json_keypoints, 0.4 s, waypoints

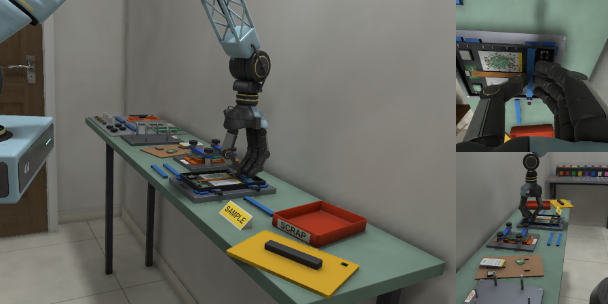R 650 267 54, 1 0 -100, 96 27 1, 8, tips 0 -17 176, 30 15 178, 0 14 178, -30 15 178. Camera 334 -782 360, 25 94 -23, 97 -23 8
{"arm": {"points": [649.3, 267.2, 174.3, 636.8, 263.2, 54.2, 663.4, 270.5, 54.4], "thumb": [0.0, -16.6, 175.9], "index": [30.3, 14.5, 177.9], "middle": [0.0, 14.3, 177.9], "ring": [-30.3, 14.9, 178.0]}}

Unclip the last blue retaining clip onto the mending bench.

{"arm": {"points": [650.0, 266.6, 172.3, 640.4, 264.2, 52.3, 659.8, 269.4, 52.3], "thumb": [0.0, -11.6, 175.9], "index": [30.3, 9.5, 177.9], "middle": [0.0, 9.3, 177.9], "ring": [-30.3, 9.9, 178.0]}}
